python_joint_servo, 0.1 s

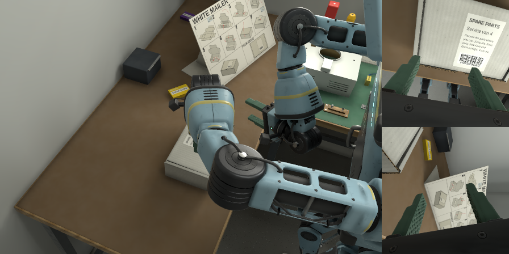R joints 112 -10 -139 122 53 -115 72, 393 -118 163, 85 -47 -23, 26 -1 97, 60. L joints 106 16 -105 83 -81 78 -116, 492 57 170, 0 -1 -100, -2 -100 1, 73. Torso joints 511. Base. Camera 279 695 1015, 24 -60 -76, -93 -38 1
right.servo_j([1.952, -0.177, -2.433, 2.130, 0.925, -2.013, 1.263])
right.gripper.move(0.060)
left.servo_j([1.855, 0.287, -1.832, 1.450, -1.420, 1.355, -2.028])
left.gripper.move(0.073)
torso.move(0.511)
base.move(0.000, 0.000, 0.000)

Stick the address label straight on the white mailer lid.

right.servo_j([1.951, -0.176, -2.434, 2.130, 0.924, -2.011, 1.263])
left.servo_j([1.874, 0.331, -1.822, 1.466, -1.409, 1.379, -2.058])
left.gripper.move(0.080)
